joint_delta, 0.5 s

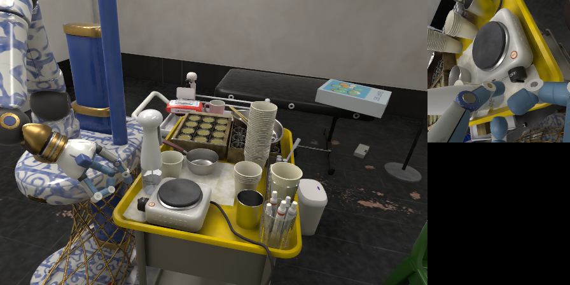R joints -30 15 0 125 67 62 46, 278 361 1008, -38 72 -58, 28 -51 -81, 10, tips 0 0 147, 17 10 108, -16 10 109. Torso joints 501. Camera 785 667 1425, -86 -18 -48, -24 97 6

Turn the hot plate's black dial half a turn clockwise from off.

R483524518511535462474501t500500500i500500501m500500500
